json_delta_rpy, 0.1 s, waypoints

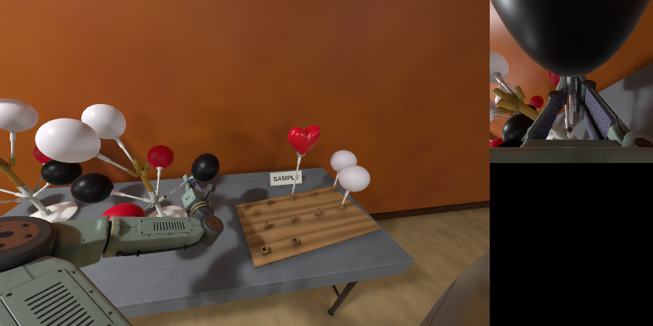R 804 -107 242, 99 0 14, 11 -64 -76, 8. Base. Camera 234 -44 639, 74 -42 -52, -50 -87 0

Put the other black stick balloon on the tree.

{"arm": {"position": {"x": 4.6, "y": 14.1, "z": -8.4}, "rotation": {"roll": 0.4, "pitch": -0.2, "yaw": 0.7}, "grip": 0.00}, "base": {"forward": 0.1, "left": 0.1, "turn_left": 0.0}}
